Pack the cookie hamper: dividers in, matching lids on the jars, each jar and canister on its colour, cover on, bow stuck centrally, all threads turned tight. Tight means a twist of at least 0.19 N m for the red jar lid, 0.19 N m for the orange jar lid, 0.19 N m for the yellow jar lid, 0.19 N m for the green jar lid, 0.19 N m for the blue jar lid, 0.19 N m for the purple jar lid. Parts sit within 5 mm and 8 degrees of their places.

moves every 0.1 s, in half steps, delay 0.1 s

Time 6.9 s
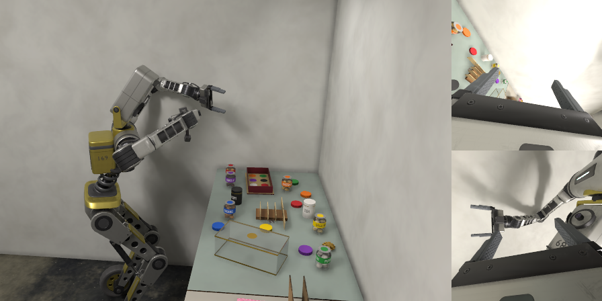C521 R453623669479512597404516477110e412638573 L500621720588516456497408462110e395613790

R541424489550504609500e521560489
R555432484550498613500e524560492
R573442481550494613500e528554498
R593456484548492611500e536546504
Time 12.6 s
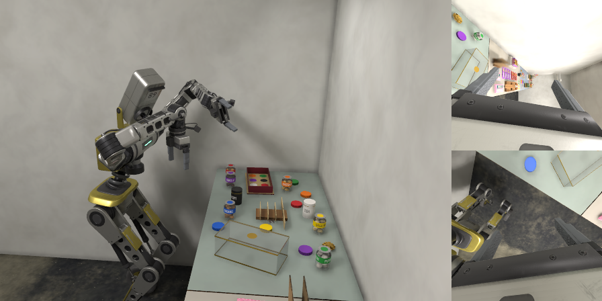C521 R455661610500600500558500419110e399626568 L510621640549515414476408470110e462613756

B560496426
B560496426
L500500500 B557496429
B553497435
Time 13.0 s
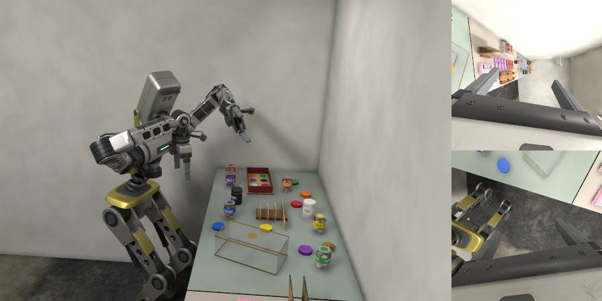C521 R460661587500600500539500408110e397627558 L521621604529516406470408476110e499613728

B547497442
B539498451
B529499463
L498498503 B519500477
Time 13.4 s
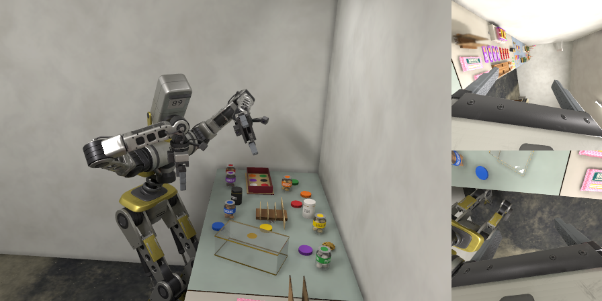C521 R461661568500600500522500402110e393627551 L524621573512516402466408481110e524613699

R501498503 B508500490
L502498505
L500498504
hold
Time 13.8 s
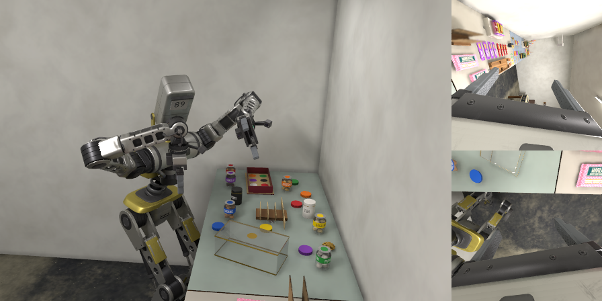C521 R461661564500600500517500402110e392626549 L524621566508516401465408483110e530613692

hold
hold
hold
E506501
E526505
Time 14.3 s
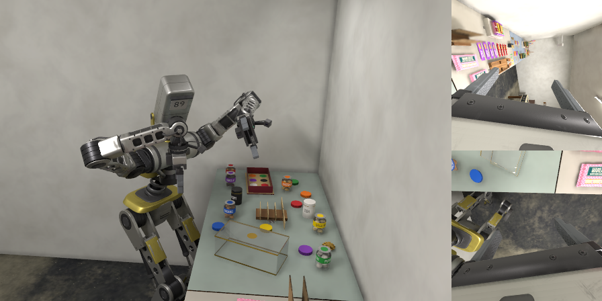C521 R460661564500600500518500402110e392626549 L524621567508515401465408483110e530613692

E557511
E590517
E618522
E635525
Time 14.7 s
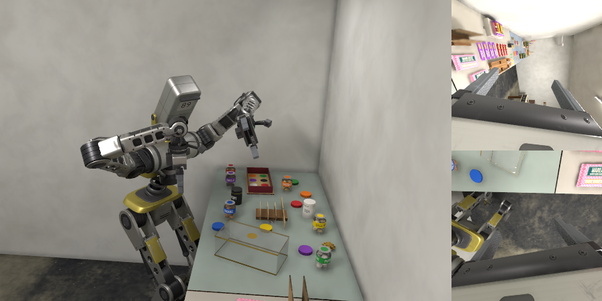C521 R460661564500600500518500402110e392626549 L524621567508515401465408483110e530613692

E638525
E628523
E605519
E572513
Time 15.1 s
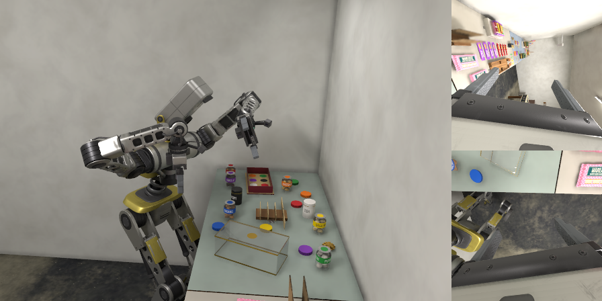C521 R460661564500600500518500402110e392626549 L524621567508515401465408483110e530613692

hold
hold
hold
hold
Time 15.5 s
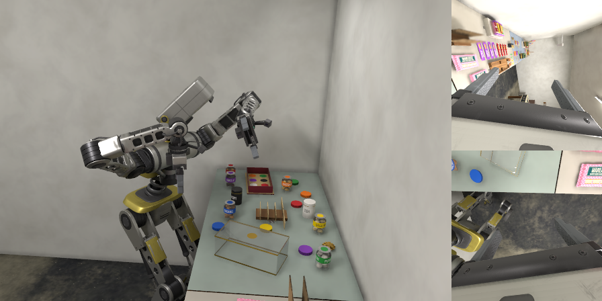C521 R460661564500600500518500402110e392626549 L524621567508515401465408483110e530613692

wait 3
L502500502
L514506505502494506500
L535514510505486514500
L555526520508478524500e517518513
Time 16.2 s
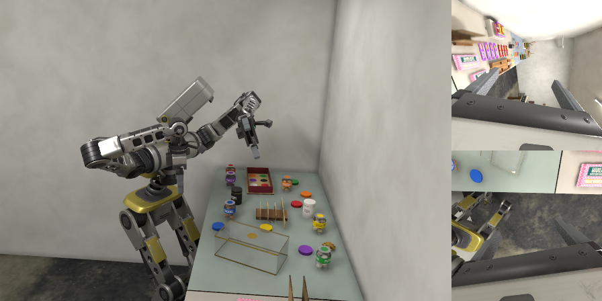C521 R460661564500600500518500402110e392626549 L526622567510517402469407481110e530613693

L576540533510468533500e525528518
L591558546515460541500e526530522
L598574562519454549500e526532528
L597590578524448555500e528538532
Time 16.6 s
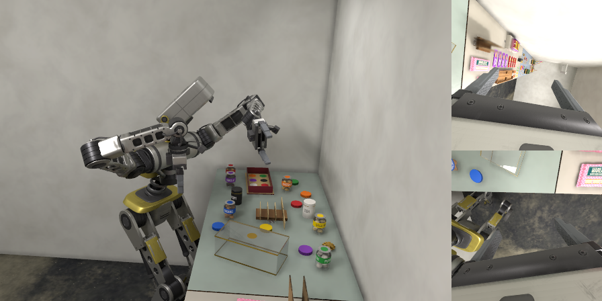C521 R460661564500600500518500402110e392627549 L543632576529531409502405468110e534618697

L588606596528446558500e526542536
L574618613532444560500e525544540
L556620627534444560500e521546543
L535618636538444560500e517546543
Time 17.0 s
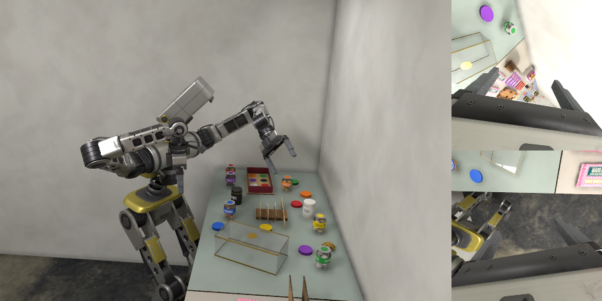C521 R460661564500600500518500402110e392626549 L561656598540564435556426462110e540627705

L513610639540448558500e515546541
L495594639540454554500e511542539
L483578631539460548500e506538538
L476560618537466542500e504536532
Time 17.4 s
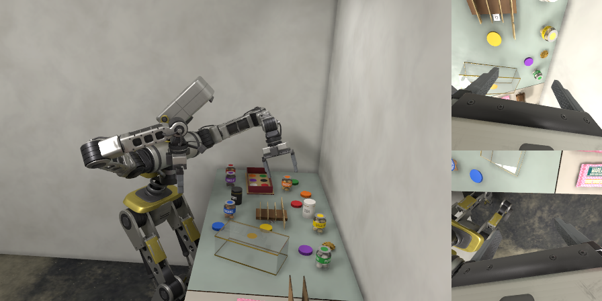C521 R460661564500600500518500402110e392626549 L563678629525592470591468475110e543637715

L473544602534472536500e502530526
L473530584528478528500
L480518561521486521500
L486510537513492513500
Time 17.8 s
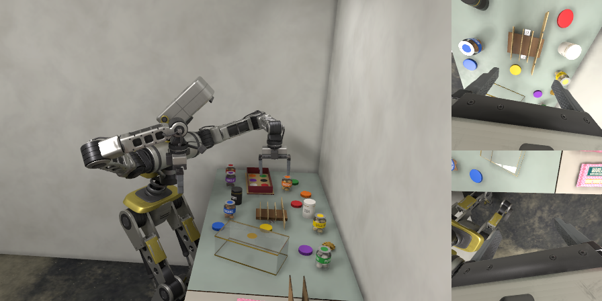C521 R460661564500600500518500402110e392627549 L557687650504600495599496490110e543644722

L495504516506496506500
L498502504
hold
hold
L502502500
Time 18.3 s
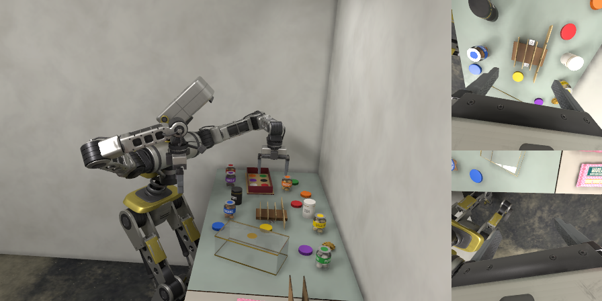C521 R460661564500600500518500402110e392627549 L556688653500600500600500492110e543645723

L508512499
L516528499
L532556500
L546580499500500500460
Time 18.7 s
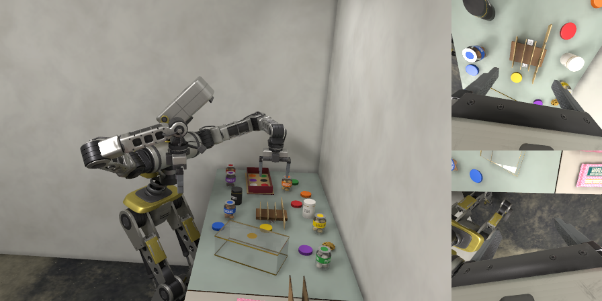C521 R460661564500600500518500402110e392627549 L559692653500600500600500492110e543646723

L552590501500500500460
L548586501500500498460
L536564500500500498460
L522538499500500498469
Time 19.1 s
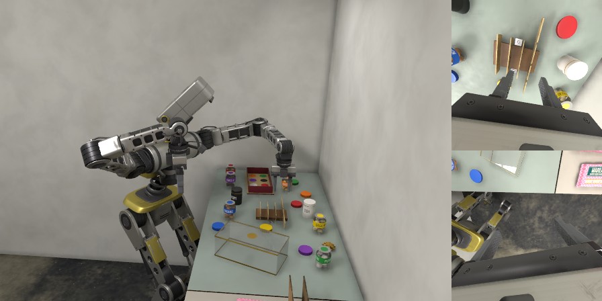C521 R460661564500600500518500402110e392627549 L569711653500600500600500492039e545652721

L510518499
hold
hold
hold
hold
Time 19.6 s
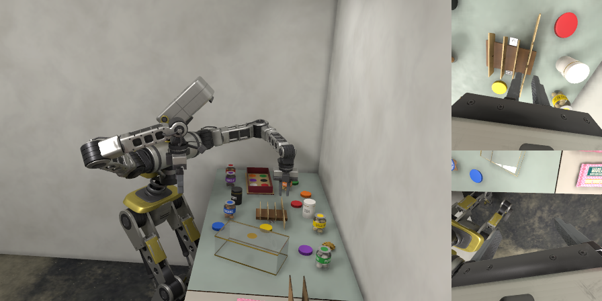C521 R460661564500600500518500402110e392627549 L571715653500600500600500492022e546654720

L502514500
L502532500500500502500
L502558500e503510492
L502576502e504520494
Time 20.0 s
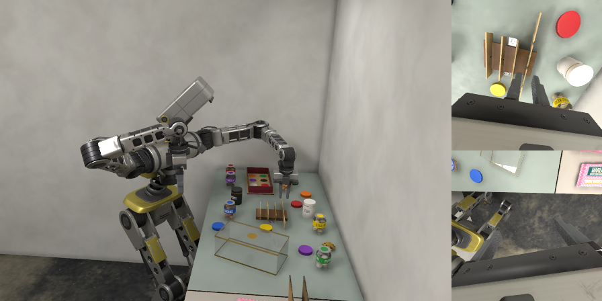C521 R460661564500600500518500402110e392627549 L571719653500600500600500492022e546656720

L502576502e504524494
L500566500
L500542500
L500520500
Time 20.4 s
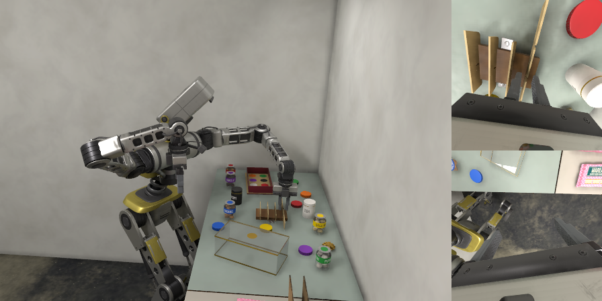C521 R460661564500600500518500402110e392626549 L571735653499600500600501492022e547660718

L500508500
L500502500500500500478
hold
hold
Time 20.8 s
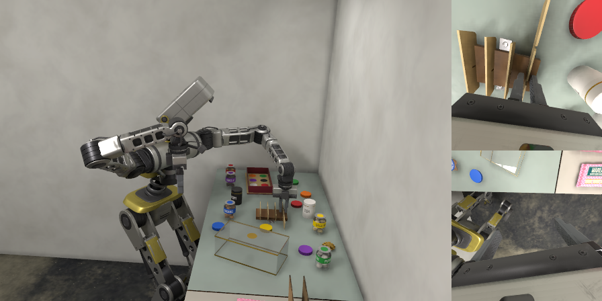C521 R460661564500600500518500402110e392626549 L572737653500600500600501492002e547661718

hold
L500498498
L500488500
L500474502
L499454508
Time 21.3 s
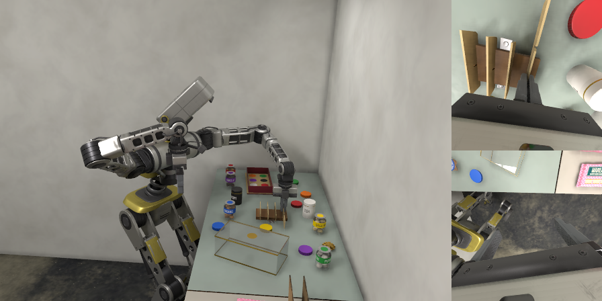C521 R460661564500600500518500402110e392626549 L572735653500600500600500492002e547661718

L495442520
L489448545500502500500
L483464573500506500500
L478482600500506500500
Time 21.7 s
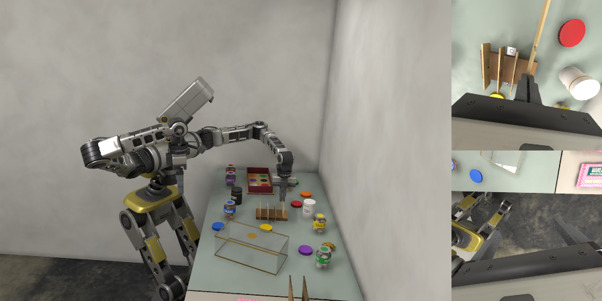C521 R460661564500600500518500402110e392626549 L570724660500600500600500491002e545658725

L475494614500508500500
L474500618500508500500
L474500618502508500500
L472500618502508502500
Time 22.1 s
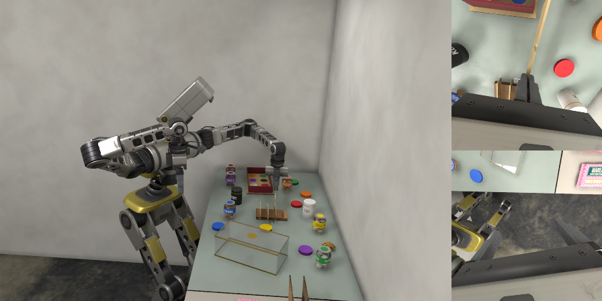C521 R460661564500600500518500402110e392626549 L564722685500600499599499485002e532661747

L472502620502508502500e407532576
L472502620500508500500e400540567
L474500618500508500500
L474500620502508500500
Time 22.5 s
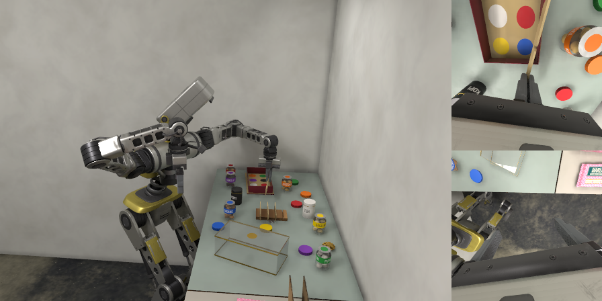C521 R460661564500600500518500402110e392627549 L558722711500600499598500479002e512669763

L474500620502508500500
L473500610502506502500e415518524
L476500598502506502500e431514515
L486500569500506500500e454510507
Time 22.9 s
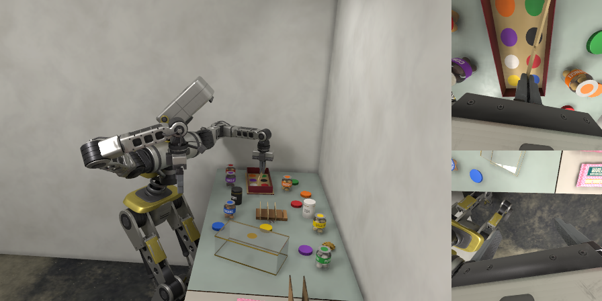C521 R460661564500600500518500402110e392626549 L552722736500600500596500474002e491673771

L491500543
L497500518
L498500504502500500500
L500500500
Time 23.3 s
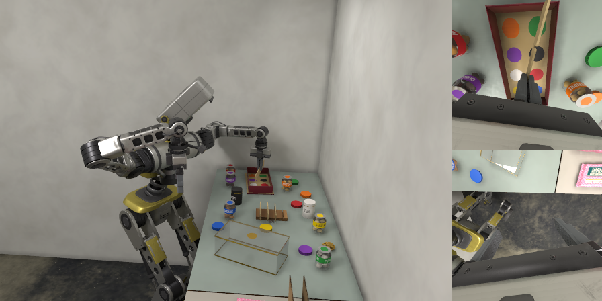C521 R460661564500600500518500402110e392626549 L550722744500600500596500472002e484675772

hold
L500502500
L500512498
L498522498
L498530498500498500500
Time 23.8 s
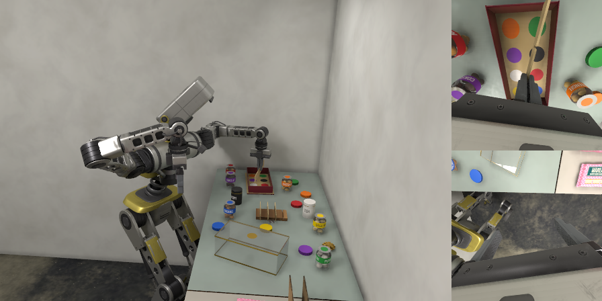C521 R460661564500600500518500402110e392626549 L550723744500600500596500472002e484675772

L496534500500494500500
L498534500498482500500
L500532500498470500500e500510498
L500530500500468500500e500512498
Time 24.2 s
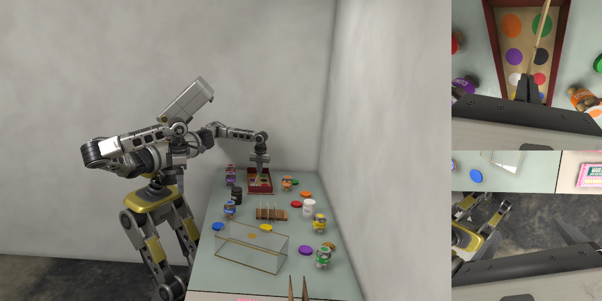C521 R460661564500600500518500402110e392626549 L550730744500600500598500478002e483675772

L500528500500472498500e500508498
L500520500500482500500e498504500
L500512500500492500500
L500506500
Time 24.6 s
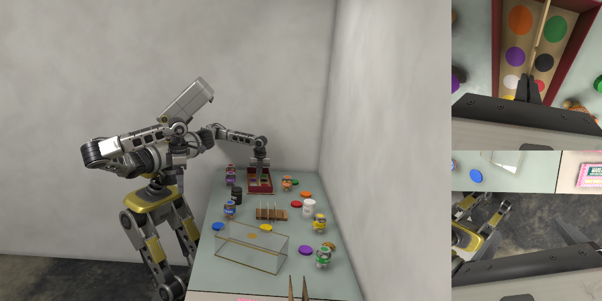C521 R460661564500600500518500402110e392627549 L550736744500600500600500498002e483677772

L500504500500500500500
hold
hold
L500504500500500500518
hold
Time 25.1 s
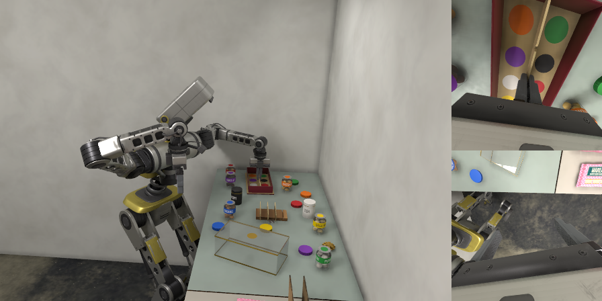C521 R460661564500600500518500402110e392627549 L550737744500600500600500499002e483677772

hold
hold
L500492500
L500480500
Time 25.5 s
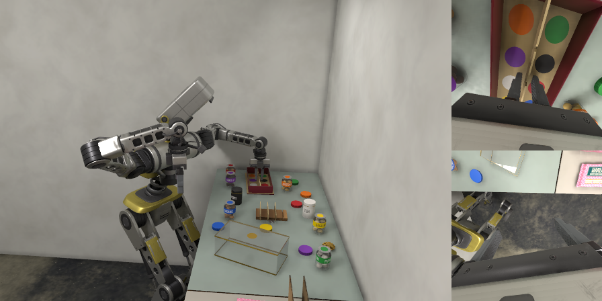C521 R460661564500600500518500402110e392627549 L550737744500600500600500499020e483677772

L500458498
L500432494e504496500
L502422476e516494499
L507428451
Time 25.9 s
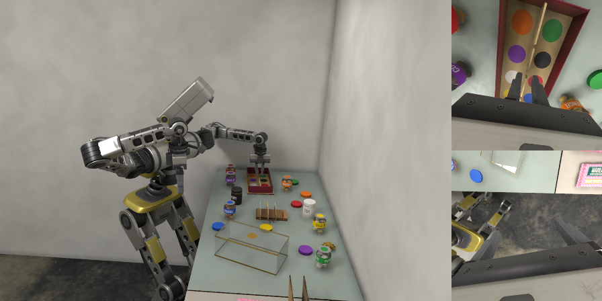C521 R460661564500600500518500402110e392626549 L550728744500600500600500499020e483676772

L511448421500502502500e558468494
L513474393
L514492377500504500500
L516498371
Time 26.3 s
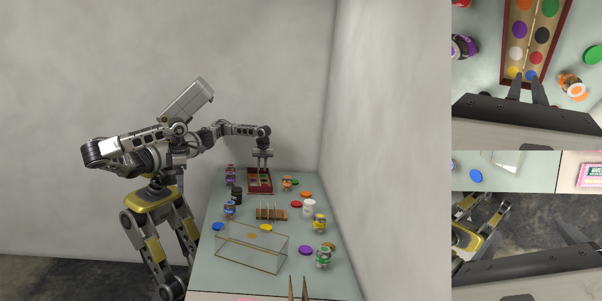C521 R460661564500600500518500402110e392627549 L552716727500600500600500498020e495671770

L516500371498502500500
L516502373498502500500
L516500373500502500500
L516500371500502500500
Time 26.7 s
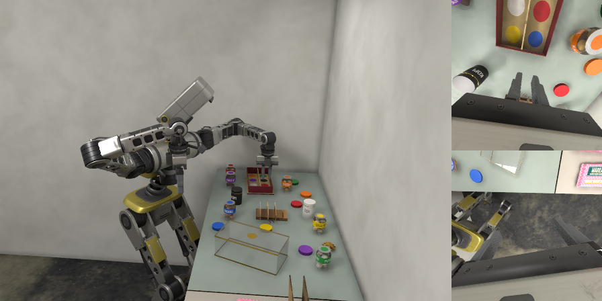C521 R460661564500600500518500402110e392626549 L555716699500600500600500496020e517665760

L516500371498504500500
L516500373e576474399
L516504377498502500500
L515514385
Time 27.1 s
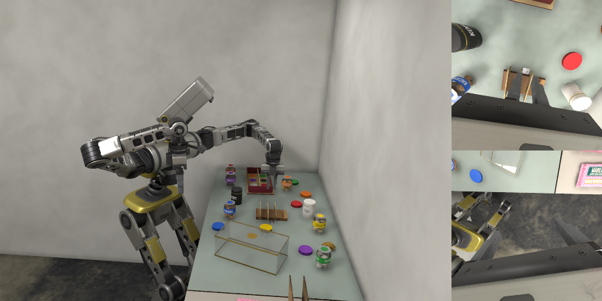C521 R460661564500600500518500402110e392627549 L559717671500600500600500494020e538660739

L510522405498502500500
L508522437
L506516468500502498500
L503508488
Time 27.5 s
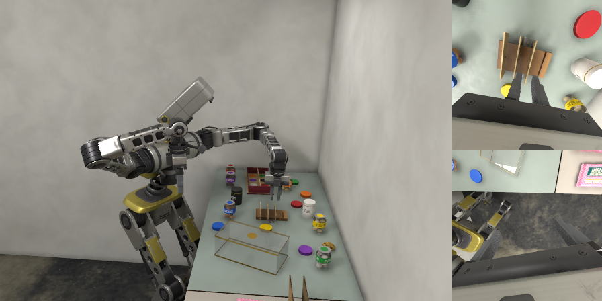C521 R460661564500600500518500402110e392627549 L561720650499600500600501493020e546658721

hold
hold
hold
hold
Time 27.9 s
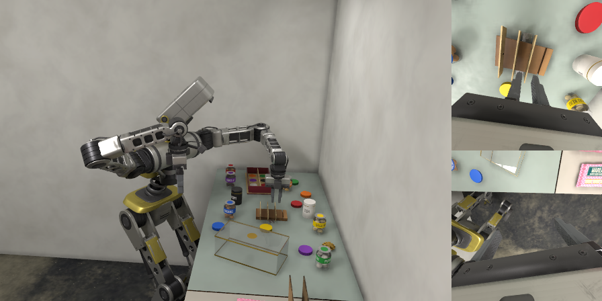C521 R460661564500600500518500402110e392627549 L562721649500600500600500492020e547659719

hold
L500498502
hold
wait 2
L502520500
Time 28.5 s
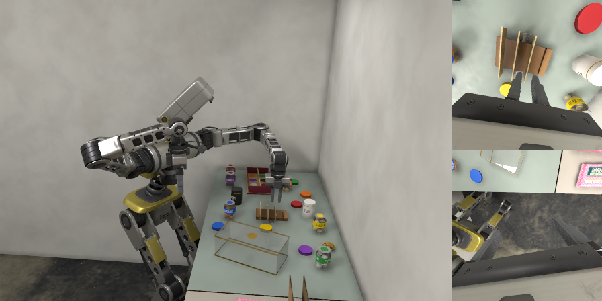C521 R460661564500600500518500402110e392627549 L562721649500600500600500492020e547659719

L504542498
L502562498
L502568500
L502552500
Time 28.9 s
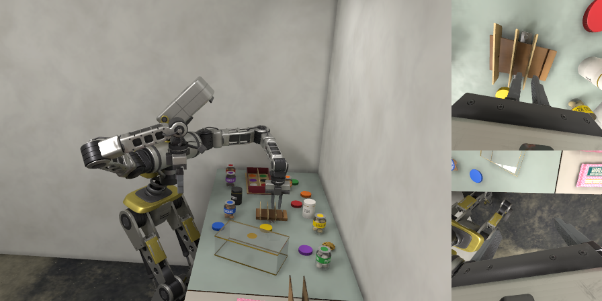C521 R460661564500600500518500402110e392627549 L562731649500600500600500492020e547662718

L500528500
L498510498
L500502500500500500480
hold
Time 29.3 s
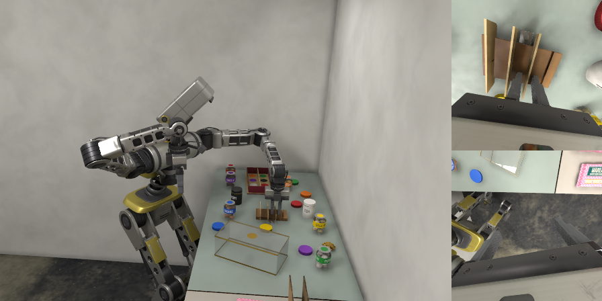C521 R460661564500600500518500402110e392627549 L562737649500600500600500492020e547664717

hold
L500500500
L500498500e500492502
L500488500e500488502
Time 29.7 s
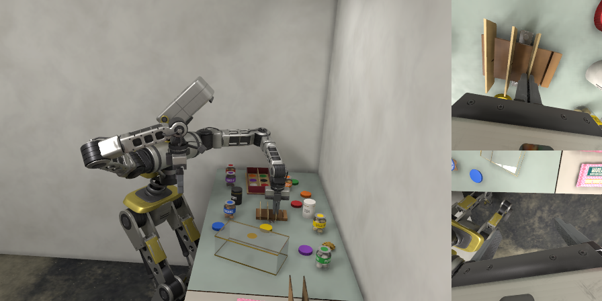C521 R460661564500600500518500402110e392627549 L562737649500600500600500492002e547665717

L500474500
L499454510500504500500
L496440524500510500500
L489448553500522500500
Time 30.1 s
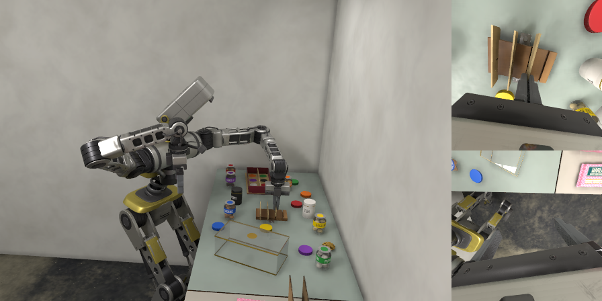C521 R460661564500600500518500402110e392626549 L562729650500600500599500490002e547662719

L485466581500536502500
L483484605500548502500
L480496620500554500500
L478500624500556500500
